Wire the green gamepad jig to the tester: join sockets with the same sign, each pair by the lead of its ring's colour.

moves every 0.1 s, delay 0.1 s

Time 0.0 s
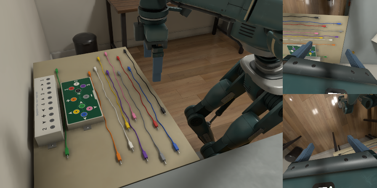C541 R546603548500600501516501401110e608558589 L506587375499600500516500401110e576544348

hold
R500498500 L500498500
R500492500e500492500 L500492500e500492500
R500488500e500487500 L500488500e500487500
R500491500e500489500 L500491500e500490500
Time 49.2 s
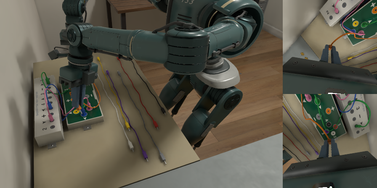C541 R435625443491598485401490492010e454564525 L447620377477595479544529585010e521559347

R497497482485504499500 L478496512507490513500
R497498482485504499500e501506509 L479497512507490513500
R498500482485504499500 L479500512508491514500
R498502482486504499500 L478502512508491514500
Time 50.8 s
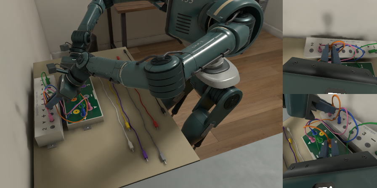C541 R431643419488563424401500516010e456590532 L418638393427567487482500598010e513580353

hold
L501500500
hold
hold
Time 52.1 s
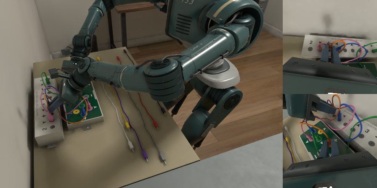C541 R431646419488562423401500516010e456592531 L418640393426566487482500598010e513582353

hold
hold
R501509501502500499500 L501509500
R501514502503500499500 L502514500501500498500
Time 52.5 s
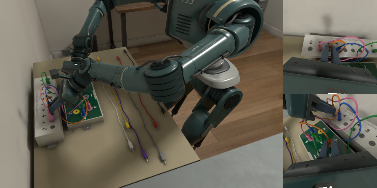C541 R431646419487562423401500516010e456592531 L418641393426566486482500598010e513583353

R501517503503500499500e500502497 L502517500501500497500
R501520503504500499500e500502496 L503520500500500496500
R501520504e500503497 L503522500500500495500
R501521504 L504521500
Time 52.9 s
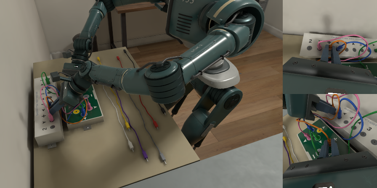C541 R431648419487562423401499516010e456592530 L418643393426566486482500598010e513584354

R501521504505500498500 L504522500
L503521500
R501516503505500498500 L503517500501500495500
R501511502504500498500 L502511500501500496500
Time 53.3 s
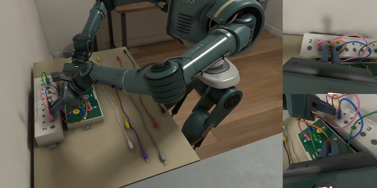C541 R431648419487562422401499516010e456593530 L418643393425565486482500598010e513584354

R501505501503500498500 L501505500500500497500
R500499500502500498500 L500500500
R500498500501500499500 L499498500
hold
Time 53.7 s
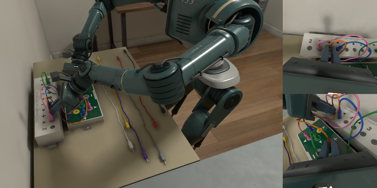C541 R431648419487563423401500516010e456592530 L418643393427567487482500598010e513584353

hold
R501499500500500500510 L500499500500500501510
R501500501500500500508 L500500500500500501508
hold
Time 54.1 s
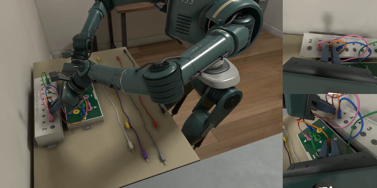C541 R431648419487563423401500516016e456592530 L418643393427567487482500598016e513584353

hold
hold
hold
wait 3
R501491506 L506491501
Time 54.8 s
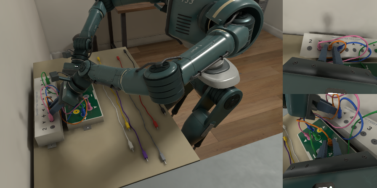C541 R431648419487563423401500516018e456592531 L418643393427567487482500598018e513584353

R502482513501500500500 L513482502500501499500e507487491
R503478519505499501500 L519477500498503496500e507478490
R504479521509497501500e500478513 L522478497495505492500
R505482520512496501500 L523481494494507489500
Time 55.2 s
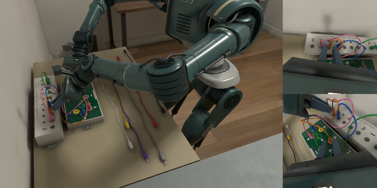C541 R432641425487567427401498516018e457585537 L424635393429570487485503599018e516575349

R505484518514496501500 L522484493493509487500
R504488518516496501500 L522487492493510485500
R503487518516496501500 L521486493493510485500
R504487518516496502500 L521486492492509486500
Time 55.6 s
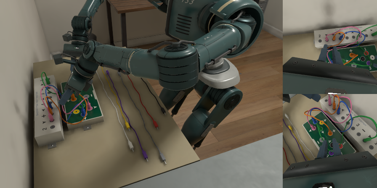C541 R434635433490579440401494510018e456578538 L433629390441580488498514599018e519568347

R504487518515496502500 L521486492492509486500
R503487518515496501500 L521487492493509486500
R503488519516496501500 L522488492493509486500
R504490519516496502500 L522490492492510486500
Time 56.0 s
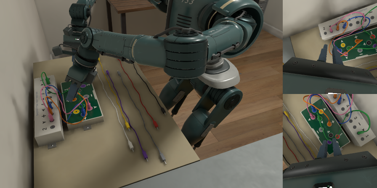C541 R435629441490591459400490502018e456570536 L442623387457589485516524596018e522560346

R504492519516496502500 L522492491492510485500
R503494520516496501500 L522495491493509485500
R503496520515496501500 L522498491493509486500
R503498520515496502500 L522500490492509486500
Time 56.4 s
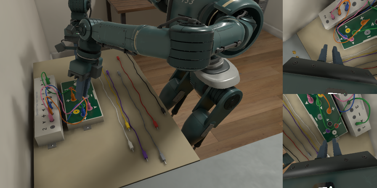C541 R437625451490598485401488492018e456562533 L453619382477595479538529588018e523555346

R504500520516496502500 L523502490492509486500
R504502520516496502500e500488491 L524505491493509486500
R503504521516496502500 L524507490493509486500
R504507521515496501500 L523510489492509486500
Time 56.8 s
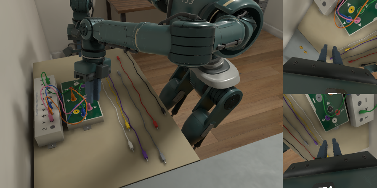C541 R439625459487599505402488484018e456559530 L462620379491595471554529579018e524554346

R504510521515496501500 L523513490492510486500
R503512521516496502500 L524516490492510486500
R504513521516496502500 L524518489492509486500
R504514521515496502500 L524520489493509486500
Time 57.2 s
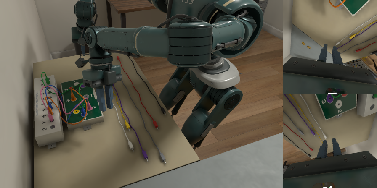C541 R440629469483594530404491475018e455558525 L474627373508591458573524565018e522556347

R504514521515496501500 L523519490493509486500
R503515520515496501500 L523519490492509486500e492505505
R503517518515496502500 L522522490492509486500
R503522517515496502500 L518525491493509486500
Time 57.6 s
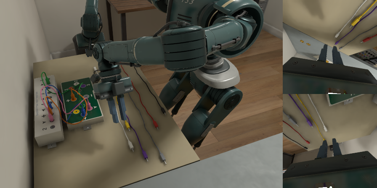C541 R442636479478584549406495467018e454560519 L485636369520582446585513551018e519559348

R502526514515496502500 L513529493493509487500
R501526508512497501500 L507527496494507490500
R500522503508498501500 L502523498496505493500
R500513501504499501500 L500513499498503496500
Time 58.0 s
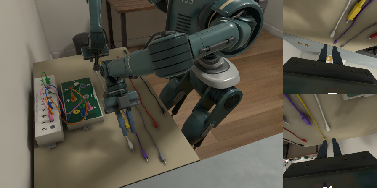C541 R442647483474572564407500462018e452568510 L489648366527572436592502540018e513567353

L500504500
hold
R500500500
R500501500 L500501500
R500505499 L500505500
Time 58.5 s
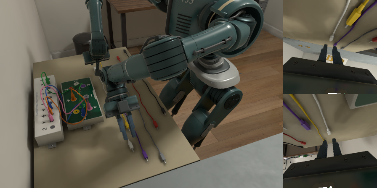C541 R442649484473571565408500462018e452568510 L489650366527571435592500538018e512568354

R500510499500501500500 L500510500500501500500
R500514499 L500514500
R500516499 L500516501
R500514499 L500514501
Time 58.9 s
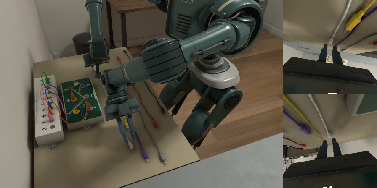C541 R442654483474571566407500463018e452572508 L489655366527571434593500538018e511571354

R500510499 L500511500
R500506500 L500506500
R500503500 L500503500
hold
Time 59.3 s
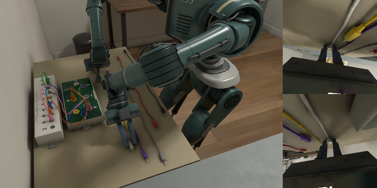C541 R442657483473571566407500463018e452574507 L489658366526571434593500538018e511573355

hold
R500501500500500499482 L500501500501500500482
hold
hold
hold
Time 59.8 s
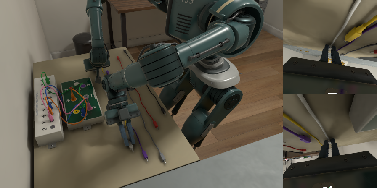C541 R442657483474571566407500463010e452574507 L489658366526571434593500537010e511573355

hold
hold
R502490498497501499500 L499491503502499501500
R502479494494502499500 L497480505505499504500
R500472490489503499500 L490471506509498507500
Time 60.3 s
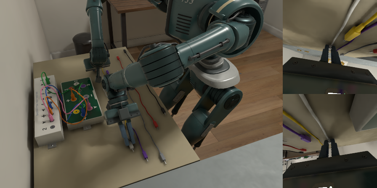C541 R442656482474572565407500463010e452573508 L489657367526572435593500538010e511572354

R498471488486504499500 L483468506512496508500
R496473486484505498500 L477468505513495509500
R495476485483505498500 L474470504514496510500
R494476485483505498500e504487521 L473471504514496510500
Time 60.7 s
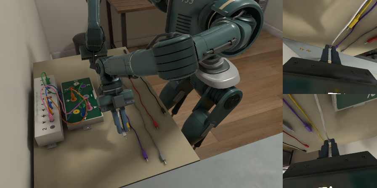C541 R442644477479584550405495469010e453565517 L482644369520584449590505543010e518563348

R494476485483505498500e505487521 L473471504514496510500
R494478486483505498500 L473473504514496510500
R494479486483505498500 L473474504514495511500
R493481485483505498500 L473477503514495511500e509494495
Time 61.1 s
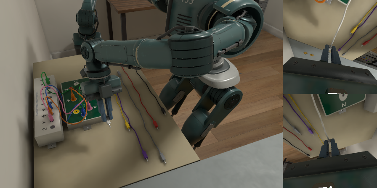C541 R439632470485596525403491479010e455560529 L469629371506596473586509551010e526559343

R493484484483505498500 L473480503514496510500
R493487485483505499500 L472484504514496510500
R494489485483505499500 L473488504513496510500
R494492485483505498500 L473491504513496510500
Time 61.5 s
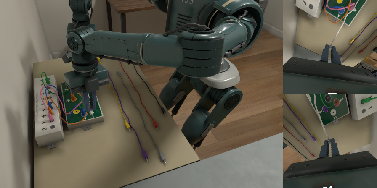C541 R436626464489599503401489488010e457560535 L458622373494599491581510558010e528558342

R494495485483505498500 L473493504514496510500
R493498485483505498500 L472496503514495511500
R494500485483504498500 L472499503514495511500
R494502485483504499500 L473503504514496510500
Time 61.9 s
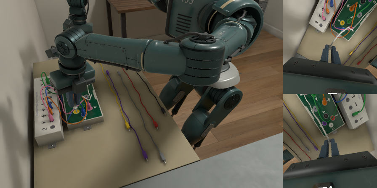C541 R433623456491596475400491499010e459565543 L444618374476596514575509566010e528564341

R494505486483505499500 L473505504514496510500
R493506487484505498500 L473506503514496511500
R494507488484504498500 L473507503514496511500
R494511488484504499500 L475511503513496510500
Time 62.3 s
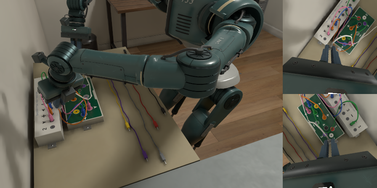C541 R431625450491587452400494508010e460572548 L432620376461586532570505572010e527572341

R495516488484505499500 L478516503512496509500
R496525491486504499500e503516505 L485525501510496508500
R497532494489503499500e502517502 L492533500508497506500
R498531497492502499500e502518501 L496531500505498504500
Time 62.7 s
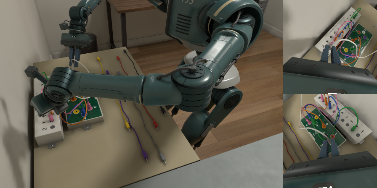C541 R429635446489575435401499515010e462580550 L424629377449574543565501576010e527583341

R500524499496501500500e502514501 L498523501503499503500
R500513500498501500500 L500513501
R500504500 L501505500
hold
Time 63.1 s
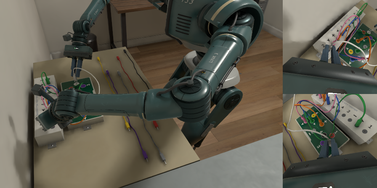C541 R428643445489571430401501517010e462584550 L423638377445570545564500577010e527587342

hold
hold
R500501500 L500501499
R500502500 L500502499
R501503500 L500503499
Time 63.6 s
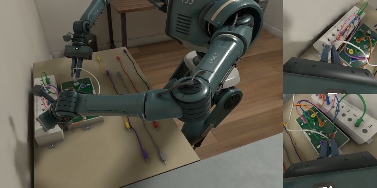C541 R428643445489571430401501517010e462584550 L424638377445571545564500577010e527587342

R501503500 L500503500
R500503500 L500504500
R500504500 L500505500
R500505500 L500505500
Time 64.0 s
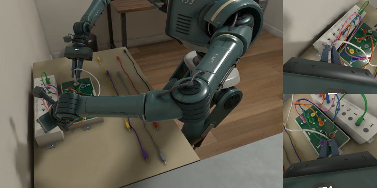C541 R428645445489571430401500517010e462585550 L423640377445571545564500577010e527588342

R501507501 L501506499
hold
hold
hold
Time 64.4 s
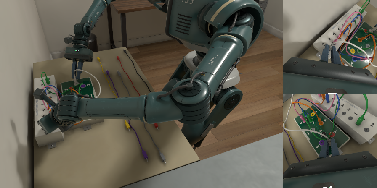C541 R428646445488570429401500517010e462585550 L423641377445570545564500577010e527589342

R501510502502500499500 L501508499499500498500
R501515502503500499500 L502513499
R501518503504500499500 L502516498498500498500
R501521504 L503520498498500497500
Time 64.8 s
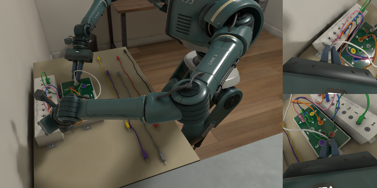C541 R428647445488570429401500517010e462586549 L423642377445570545564501577010e527590343

R501523504505500498500 L503520498498500496500
R501522504 L503522497
hold
hold
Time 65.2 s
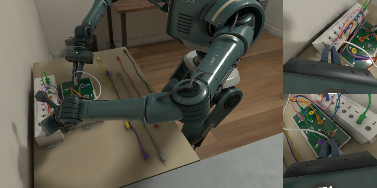C541 R428648445487569429401499517010e462587549 L423643377444569545563501577010e527591343

R501517504505500497500 L503517498
R501512503504500498500 L502512499499501496500
R501506501503500498500 L501506499499501497500
R501500500502500498500 L500500500499500498500
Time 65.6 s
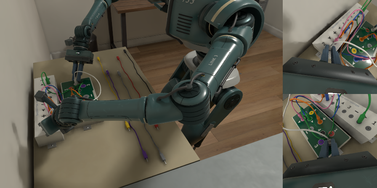C541 R428648445487570429401499517010e462587549 L423643377445570546564500577010e527591342

R501499500 L500499500
hold
L500499500500500500500
hold
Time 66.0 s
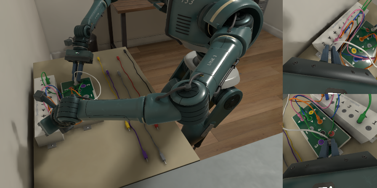C541 R428648445488571430401500517010e462586549 L423643377446571545564500577010e527590342

R501499500500499500510 L500499500500500500510
R501499500500499500508 L500500500500500500508
R500500501
hold
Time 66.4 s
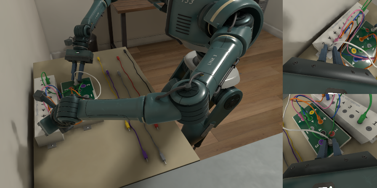C541 R429648445489571430401500516018e462586549 L423643377446571545564500577018e527590343

L500501500
hold
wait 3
R501491505 L505491496
R503482511501500500500 L511482492e510486490
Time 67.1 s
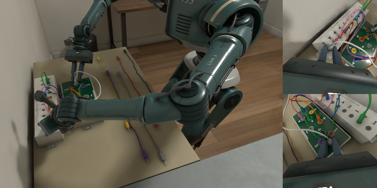C541 R428648445489571430401500516018e462587549 L423643377446571545564500577018e527590343

R507480514506499500500 L518479490496501498500
R510484515511497501500 L523484491492503494500
R510489513514496501500 L526490492489504491500
R510494510515496501500 L528494494487504490500
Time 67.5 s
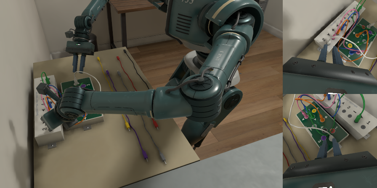C541 R432640452490578439401497513018e464579553 L432635372451577540566503575018e533580337

R511496508516496501500 L529497494486505490500
R512497509517495501500e492484488 L529498494486505490500
R512498509518495501500e492483485 L529497494486505489500e502490498
R511497509518495502500 L529497494486505489500e504485499
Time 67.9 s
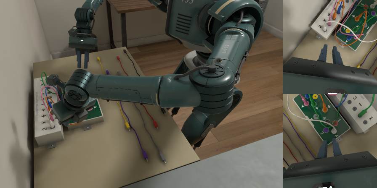C541 R437638456491591459400493505018e461573548 L445633370466591525572508569018e536573336

R512498510517495501500 L529498493486504490500
R513498510517496501500 L529498493485504490500
R512498510518496501500 L530500494485505489500
R512498510518495502500 L530501493486505489500
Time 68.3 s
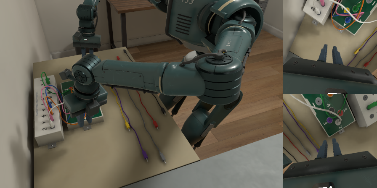C541 R441637460491598481400490498018e458569543 L456632367480598508577511563018e537568335

R512499510517495501500 L530501493486505489500
R512500510517495501500 L531502493486505489500
R512501510518495501500e494490475 L531503493486504490500
R513501511518495502500e495490474 L531504493486504490500
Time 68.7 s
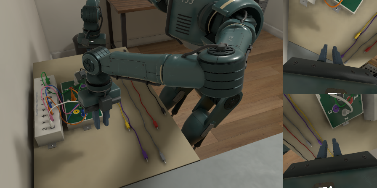C541 R447637465489599510401490486018e455564530 L471633364497599484584511554018e537563336

R513501511517496502500e497491474 L532506493486505489500
R513502510517496501500e497495474 L532507493486505489500e496497503
R512502510517496501500 L532507493485504490500
R511503509516496501500 L532507493485504490500
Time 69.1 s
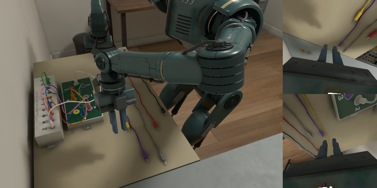C541 R453637470485592535403492478018e453561519 L486635360510592463589508546018e536562337

R510505509515496501500 L531510493486505489500
R510507508515496501500 L528512493486505489500
R509512508516496501500 L521516495488504491500
R508518507516496502500 L514520497490503493500
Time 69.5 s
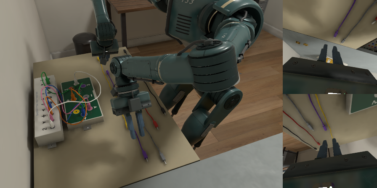C541 R457639473480581555405497470018e453564507 L499640357520580443593503538018e531564339

R505522505512496501500 L507523498492502494500
R501521502508497500500 L503521498494502496500
R499513501 L501513499497501498500
R500504500 L500504500
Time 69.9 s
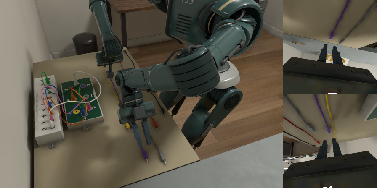C541 R458648475476571567406501466018e453570499 L501649356524571434594500534018e525569342

L500500501500500500500
hold
R500501500 L500501500
R500505500 L500505499
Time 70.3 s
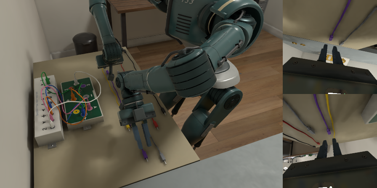C541 R458648475476571567406501466018e453570499 L501650357524571434594500534018e525570342

R499511500500501500500 L500511499
R499515500 L500515499
R499516500 L500516499
R500514500 L500514500
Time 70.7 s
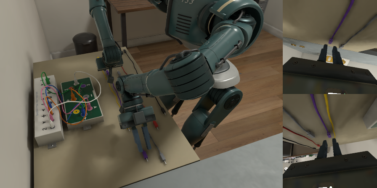C541 R458654475477571567406501466018e453574498 L501655356524571434594500535018e524573343

R500510500 L500510500
R500506499 L500506500
R500503499 L500503500
R500503500500500500500
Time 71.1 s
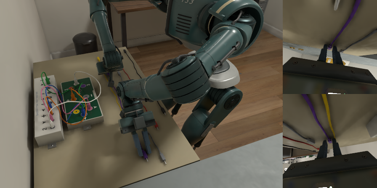C541 R458657475477570567406501467018e454576497 L501658356524571434594500535018e523575343

hold
R500503499499500500482 L500502500500500500482
hold
hold
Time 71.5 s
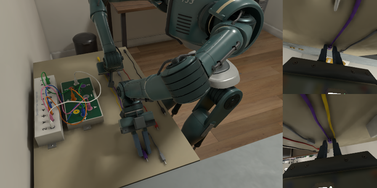C541 R458657475476570567406499467011e454576497 L501658356524570433594501535012e523575344

R502502500500500498500
hold
hold
R503492497497501499500 L498491502503499502500
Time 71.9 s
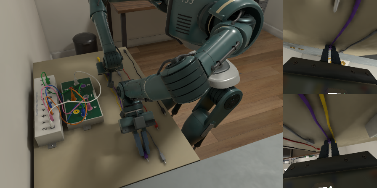C541 R458657475476570567406500467010e454576497 L501658356524570433594501535010e523575344

R502480493493502498500 L496480507506498504500e509483494
R495471489488503498500 L490472517509496507500
R488468485485504499500 L483470526511495509500
R482469481484504499500 L477472531512494510500
